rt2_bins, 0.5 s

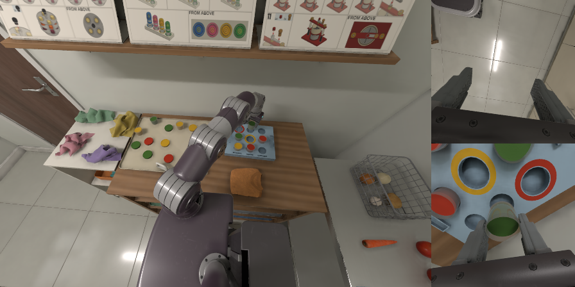R -239 -709 100, -10 -17 -98, 86 -51 0, 49. L 321 432 192, 0 0 -100, 0 100 0, 94. Base. Head -86 57. Camera -56 -70 840, 4 -54 -84, -100 -7 0

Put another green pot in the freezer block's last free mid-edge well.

0 128 127 98 128 128 128 140 128 128 128 128 128 128 0 128 128 128 128 128
